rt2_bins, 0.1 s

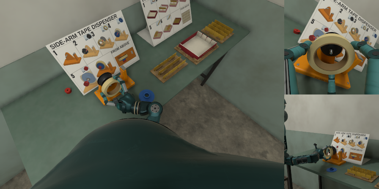R 477 65 112, 86 50 -8, 50 -87 0, 100, tips 0 -60 153, 50 29 152, -50 29 152. Base. Camera 94 -12 706, 47 -9 -88, -18 -98 0

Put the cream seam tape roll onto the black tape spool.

0 134 131 128 128 128 128 108 128 128 128 128 128 128 128 128 128 128 128 128
